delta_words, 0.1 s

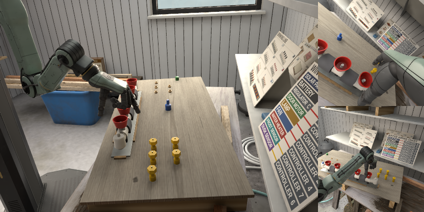R -173 404 796, 1 100 -1, 100 -1 1, 83, tips 20 -13 147, 20 125 148, 8 52 94, -13 49 79. Base. Camera 1264, -3 44 90, 100 7 0

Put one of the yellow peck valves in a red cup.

R right 0 close 1t500500500i500500500m500500495r500500500 B500500500
